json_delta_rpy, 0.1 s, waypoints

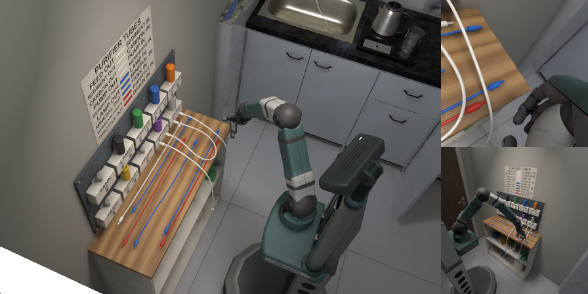R 465 -339 906, 1 36 -93, 40 -86 -33, 9, tips 18 30 106, 18 65 108, 6 43 74. Base. Camera 115 889 2517, 18 -57 -80, -92 -38 6

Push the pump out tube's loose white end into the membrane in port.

{"arm": {"position": {"x": -61.5, "y": 17.7, "z": -80.0}, "rotation": {"roll": -11.4, "pitch": 6.8, "yaw": 25.5}, "thumb": {"thumb_x": 0.0, "thumb_y": -0.3, "thumb_z": 0.3}, "index": {"index_x": 0.0, "index_y": -0.7, "index_z": 0.2}, "middle": {"middle_x": 0.0, "middle_y": 0.1, "middle_z": -0.8}}, "base": {"forward": 0.2, "left": 0.0, "turn_left": 0.0}}
